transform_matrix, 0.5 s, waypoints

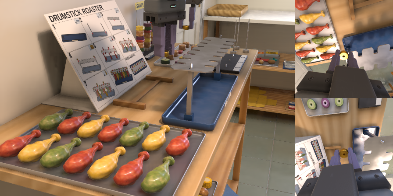R 401 -185 194, 0 0 -100, -100 -8 0, 25. L 350 205 195, 0 0 -100, -42 -91 0, 24. Base. Camera 83 1008 397, 34 -87 -36, -93 -36 0
right matrix: 0.082 -0.997 0.002 0.401 -0.997 -0.082 -0.004 -0.185 0.004 -0.001 -1.000 0.194; gripper: 0.025
left matrix: 0.906 -0.424 0.001 0.350 -0.424 -0.906 0.000 0.205 0.001 -0.001 -1.000 0.195; gripper: 0.024
base: 0.000 0.000 0.000

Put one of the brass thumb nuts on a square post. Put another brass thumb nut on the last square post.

right matrix: 0.781 -0.625 0.002 0.304 -0.625 -0.781 0.000 -0.205 0.002 -0.001 -1.000 0.191; gripper: 0.000
left matrix: 0.999 0.045 -0.001 0.303 0.045 -0.999 -0.001 0.195 -0.001 0.001 -1.000 0.190; gripper: 0.000
